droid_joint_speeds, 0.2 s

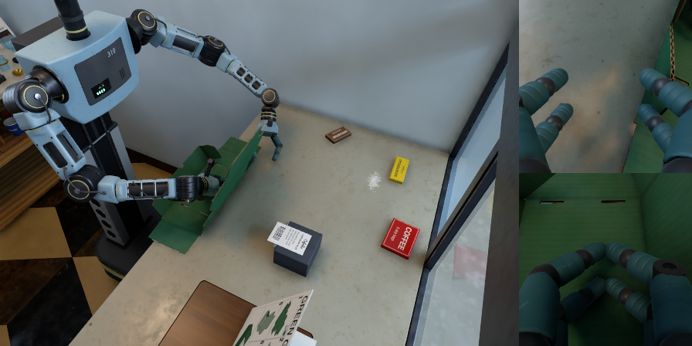R joints 26 11 -33 76 67 -71 21, 480 26 29, -1 74 -67, 100 1 0, 0, tips 19 -6 130, 19 7 131, -19 7 129, -19 -6 129. L joints 46 46 -62 63 121 -54 16, 568 213 42, 25 -74 -63, -89 -43 14, 61, tips 19 37 131, 19 -40 131, -19 -40 131, -19 40 131. Torso joints 794. Base. Camera 1007 -689 1024, -31 61 -73, 89 46 0

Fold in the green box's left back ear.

[0.00, 0.00, 0.00, -0.01, 0.00, 0.00, 0.00, 1.00, 0.000, 0.000, 0.000, 0.000, 0.000, 0.000, 0.000, 0.000, 0.000, 0.000, 0.000, 0.000, -0.07, 0.04, 0.02, 0.22, 0.13, -0.10, 0.32, 0.42, -0.003, 0.009, -0.001, 0.000, 0.000, 0.000, 0.000, 0.000, 0.000, 0.000, 0.000, 0.000, 0.000, 0.000, 0.000, 0.00]
